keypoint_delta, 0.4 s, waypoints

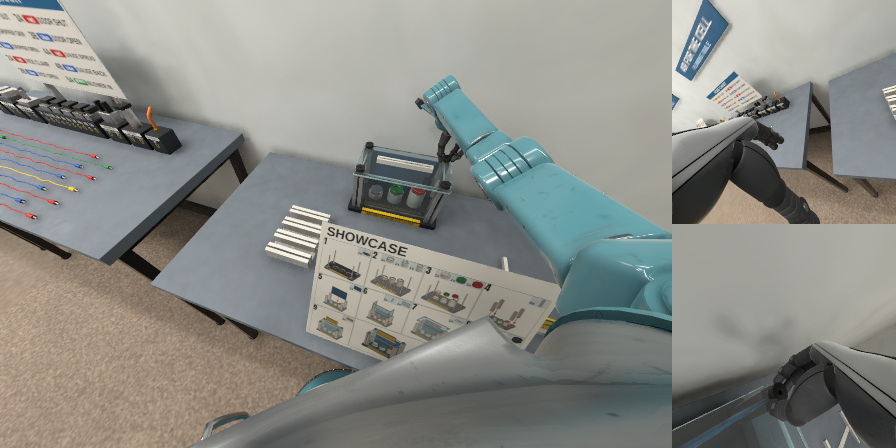R 351 428 604, 0 100 0, 98 0 21, 20, tips 15 29 124, 24 64 125, 6 64 125. L -479 177 142, 0 100 0, 34 0 -94, 96, tips 15 12 123, 21 -106 124, 4 -106 125. Base. Head -20 52. Camera 1390, 0 79 62, 100 0 0

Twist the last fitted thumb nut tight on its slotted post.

R501500499513500501486500501i500500500m500500500 L500500500 B500500500
